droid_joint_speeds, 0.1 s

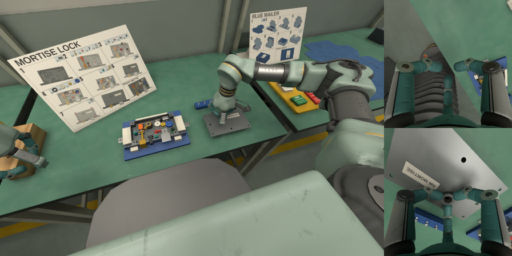R joints 78 52 -88 112 -133 103 111, 452 -263 21, 0 0 -100, -12 99 0, 20, tips 0 -19 132, 16 9 132, -15 8 132. L joints 98 71 -83 131 -121 122 21, 348 327 169, 0 0 -100, 100 4 0, 25, tips 0 21 132, 18 -10 133, -18 -10 133. Torso joints 313. Base. Camera 95 -21 537, 54 -17 -82, -29 -96 0

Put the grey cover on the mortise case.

[0.25, -0.28, 0.05, -0.05, 0.09, 0.30, 0.07, 0.96, 0.000, 0.000, 0.000, 0.000, 0.000, 0.000, 0.000, 0.000, 0.000, 0.00, 0.00, 0.00, 0.00, 0.00, 0.00, 0.00, 0.82, 0.000, 0.000, 0.000, 0.000, 0.000, 0.000, 0.000, 0.000, 0.000, 0.000, 0.000, 0.000, 0.00]
